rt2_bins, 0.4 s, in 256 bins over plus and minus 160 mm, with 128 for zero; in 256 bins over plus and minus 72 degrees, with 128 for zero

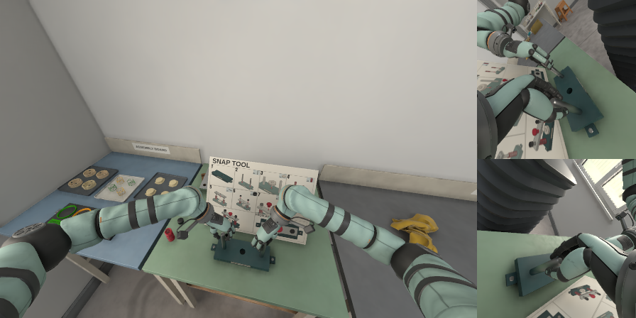R 347 -140 901, 0 0 -100, -32 95 0, 15, tips 12 25 104, 18 54 105, 3 53 104. L 395 -6 903, 0 1 -100, 19 98 1, 16, tips 13 -26 104, 18 -54 105, 3 -54 105. Base. Camera 113 -14 1455, 78 -13 -61, -15 -99 1

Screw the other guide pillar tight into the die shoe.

0 128 128 128 128 128 147 225 129 130 127 128 127 128 128 128 128 128 128 128 128 128 147 230 128 125 127 128 130 127 128 128 128 128 128 128
